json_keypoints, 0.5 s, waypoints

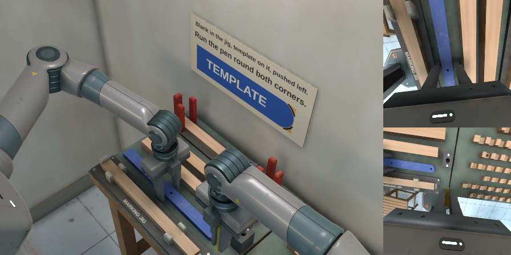R 480 -59 936, -2 1 -100, -1 -100 -1, 12. L 537 205 816, 1 1 -100, 100 -1 1, 44. Base. Camera 86 -416 1861, 46 52 -72, 75 -66 -1
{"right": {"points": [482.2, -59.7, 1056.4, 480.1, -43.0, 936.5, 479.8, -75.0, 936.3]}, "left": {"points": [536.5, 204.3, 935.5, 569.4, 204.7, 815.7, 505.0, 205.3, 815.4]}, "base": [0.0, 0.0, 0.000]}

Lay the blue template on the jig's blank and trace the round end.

{"right": {"points": [481.9, -59.8, 1056.3, 479.8, -48.9, 936.4, 479.6, -69.2, 936.3]}, "left": {"points": [537.1, 204.2, 939.9, 546.9, 204.6, 819.9, 526.7, 204.6, 819.9]}, "base": [0.1, -0.5, 0.000]}
